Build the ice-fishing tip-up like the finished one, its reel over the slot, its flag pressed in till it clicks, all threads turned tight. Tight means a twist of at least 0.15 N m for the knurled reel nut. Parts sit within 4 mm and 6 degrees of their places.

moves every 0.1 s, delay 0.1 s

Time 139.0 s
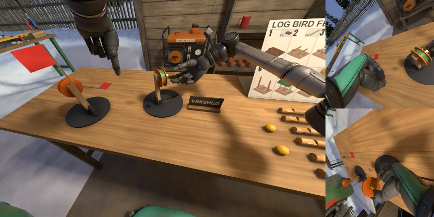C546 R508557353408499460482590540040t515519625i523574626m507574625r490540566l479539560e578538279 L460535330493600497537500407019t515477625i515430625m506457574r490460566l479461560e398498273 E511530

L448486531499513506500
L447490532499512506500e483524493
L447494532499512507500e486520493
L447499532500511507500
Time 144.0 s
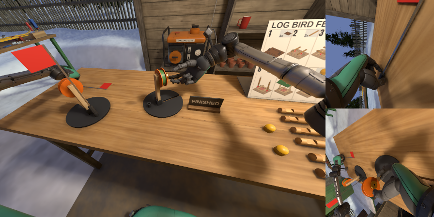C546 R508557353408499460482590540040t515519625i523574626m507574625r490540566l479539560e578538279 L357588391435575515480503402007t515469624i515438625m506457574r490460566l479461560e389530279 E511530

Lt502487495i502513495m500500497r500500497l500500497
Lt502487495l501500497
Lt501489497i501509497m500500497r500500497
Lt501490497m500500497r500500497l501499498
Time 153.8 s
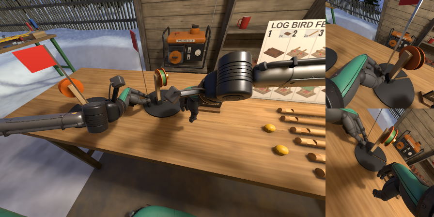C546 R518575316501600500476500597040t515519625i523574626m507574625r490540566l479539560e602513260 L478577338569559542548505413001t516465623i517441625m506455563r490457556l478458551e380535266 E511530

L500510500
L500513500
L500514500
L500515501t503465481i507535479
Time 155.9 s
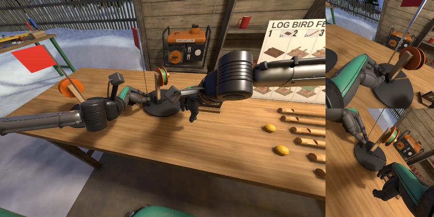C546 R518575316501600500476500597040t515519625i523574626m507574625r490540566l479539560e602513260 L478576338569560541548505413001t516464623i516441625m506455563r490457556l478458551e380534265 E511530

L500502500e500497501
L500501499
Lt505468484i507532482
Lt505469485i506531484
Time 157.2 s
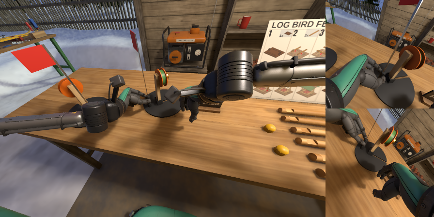C546 R518575316501600500476500597040t515519625i523574626m507574625r490540566l479539560e602513260 L478577338569560541548505412007t516468624i516436625m506456563r490457556l478458551e380534266 E511530

Lt499513500m500501507r500501503l501501503
Lm500500506r500502506l501502506
Lm500500506r500501504
Lt500501501m500500504r500500504l500500503
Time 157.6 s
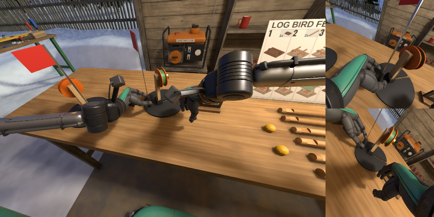C546 R518575316501600500476500597040t515519625i523574626m507574625r490540566l479539560e602513260 L478577338569560541548505412024t515480624i515426625m506457570r490459561l479460556e380534266 E511530

R501499499 L499499500m500500503r500500502l500500502
R503497496 L496499500r500500502
R506494493 L491497500
R510489487 L482495501500499500500r500501501l500501501
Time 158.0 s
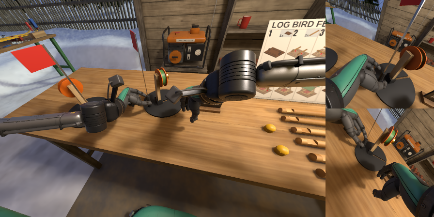C546 R520574315501600500476500597040t515519625i523574626m507574625r490540566l479539560e604512258 L476577338569560541548505412025t515481625i515426625m506457574r490459565l478460559e379534263 E511530

R514484481e516494479 L475492502500498500500r500501501
R517482478e518495475 L468490504500497500500
R517483479e515496476 L466488506500496500500r500500501l501500500
R512488484 L472490506500496500500
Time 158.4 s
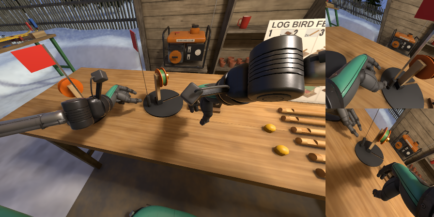C546 R526567306500600500476500597040t515519625i523574626m507574625r490540566l479539560e611511248 L463573340567560544552505415025t515481625i515426625m506457574r490460566l478461560e374536251 E511530

R508492490 L480493504500497500500
R504496496 L490497502
hold
hold
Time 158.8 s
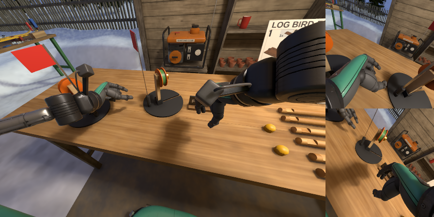C546 R528565304500600500476500597040t515519625i523574626m507574625r490540566l479539560e613511245 L458571341566560546554504416025t515481625i515426625m506457574r490459566l479461559e373536247 E511530

R500500500 L500500500
hold
hold
hold
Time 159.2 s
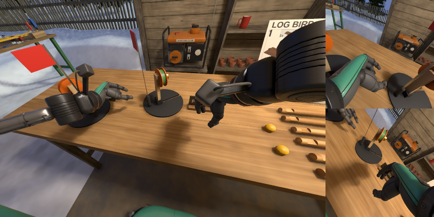C546 R528565304501600500476500597040t515519625i523574626m507574625r490540566l479539560e613511245 L458571341566560546554505416025t515481625i515426625m506457574r490459566l479461559e373536247 E511530

hold
hold
hold
hold
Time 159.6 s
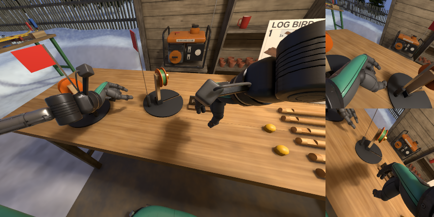C546 R528565304501600500476500597040t515519625i523574626m507574625r490540566l479539560e613511245 L458571341566560546554505416025t515481625i515426625m506457574r490459566l479461559e373536247 E511530

done
